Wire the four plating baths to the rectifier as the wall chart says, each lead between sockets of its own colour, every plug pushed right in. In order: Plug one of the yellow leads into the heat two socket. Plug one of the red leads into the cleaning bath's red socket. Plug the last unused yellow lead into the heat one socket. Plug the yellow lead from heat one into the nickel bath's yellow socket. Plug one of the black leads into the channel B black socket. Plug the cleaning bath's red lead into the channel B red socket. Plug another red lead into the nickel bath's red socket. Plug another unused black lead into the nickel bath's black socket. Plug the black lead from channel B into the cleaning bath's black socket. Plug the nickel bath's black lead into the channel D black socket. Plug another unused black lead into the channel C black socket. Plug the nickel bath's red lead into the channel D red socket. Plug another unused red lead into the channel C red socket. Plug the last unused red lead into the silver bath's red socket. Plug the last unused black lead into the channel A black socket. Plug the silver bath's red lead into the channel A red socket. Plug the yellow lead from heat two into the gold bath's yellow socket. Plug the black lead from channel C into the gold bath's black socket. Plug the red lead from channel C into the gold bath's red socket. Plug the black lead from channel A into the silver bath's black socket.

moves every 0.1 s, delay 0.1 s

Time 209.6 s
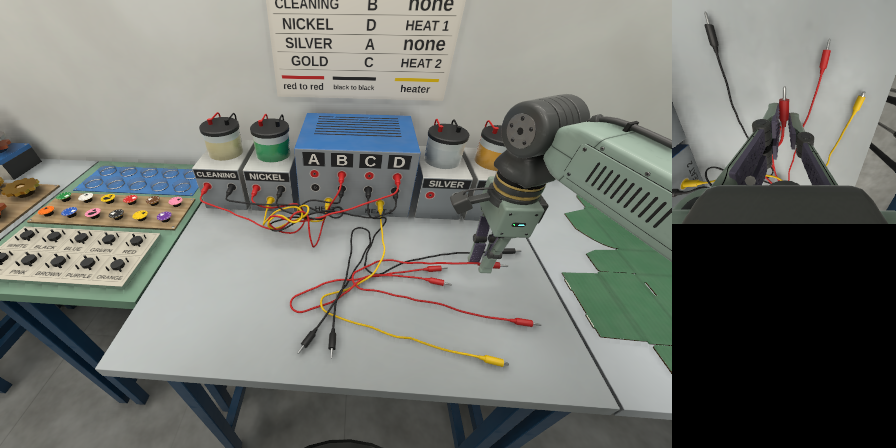C541 R566598343503600500495500400011e588546256

R475483517499467500500
R491495506499452500500e501511513
R500501500499444500500e505516504
R499499501499445500500
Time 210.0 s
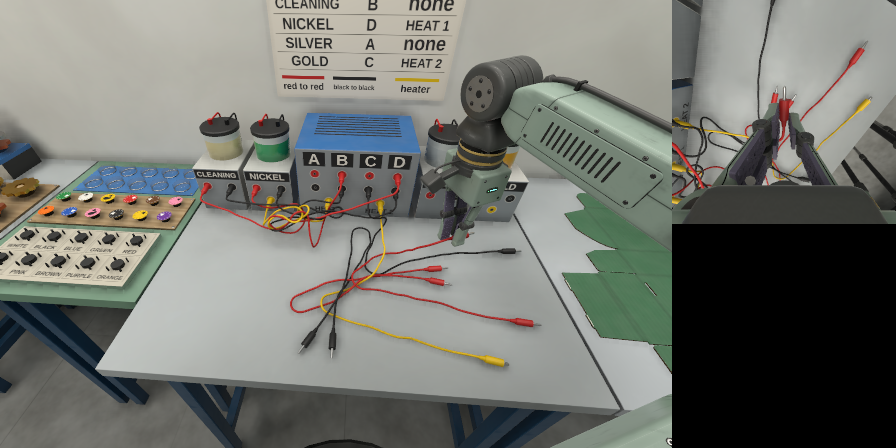C541 R556591351503600500540499408011e586546267

R484491513499457500500
R469484525500473500500e487494534
R459486532500481499500e481489541
R456492534501483500500e479493543
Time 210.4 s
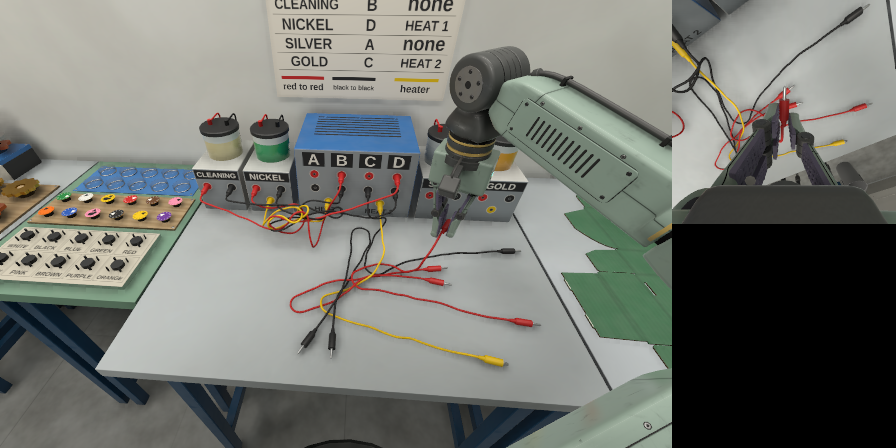C541 R550588355502600501585499447011e585549275

R455497535501483500500e478498543
R456497535502483501500e476499541
R456496536502482501500
R461496535502484501500
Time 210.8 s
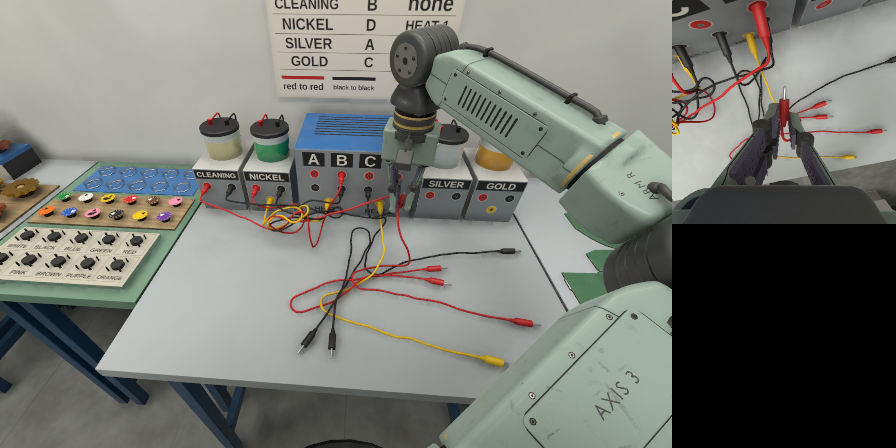C541 R532586370502600502595499470011e575547293

R474503533501486500500
R489512529501489500500
R499515519501494501500
R502512511
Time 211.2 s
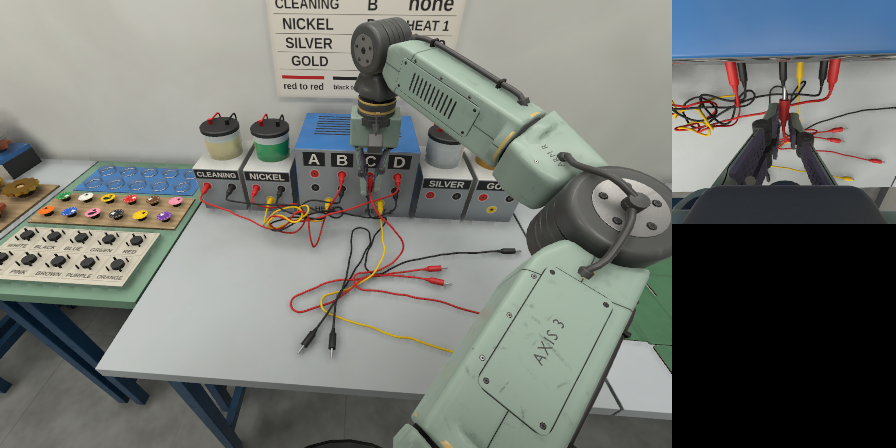C541 R521587383501600503600499490011e566549307

R502506505501500500500
R501503502e500498499
hold
hold
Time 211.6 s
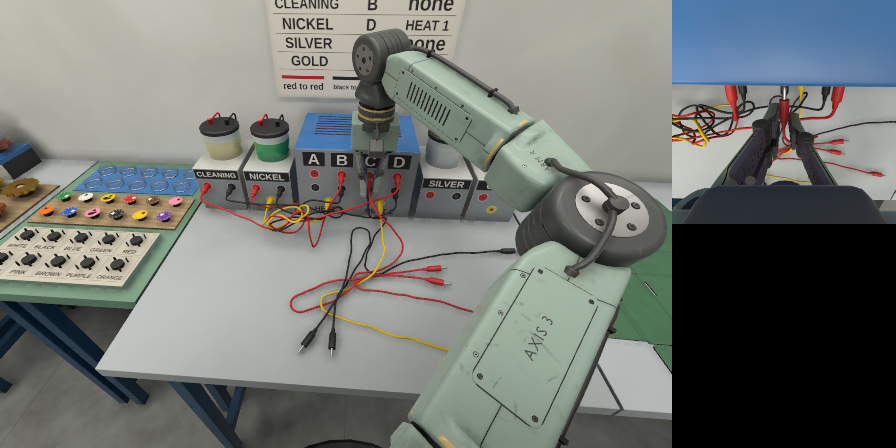C541 R521590386500600504600500492011e565551308

hold
R501500504500499500500
R501500507
R501500509499499500500
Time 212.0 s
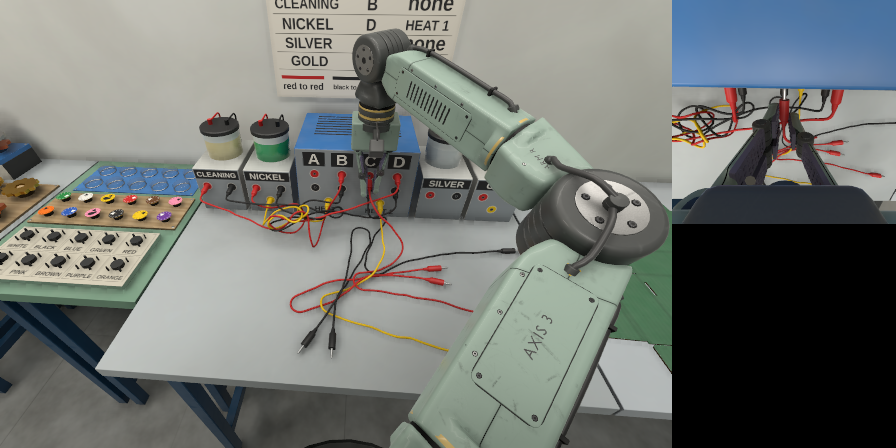C541 R522590387500600504600500493011e565550308

R501500510
R501500511500500500500
R501501511
R501501511
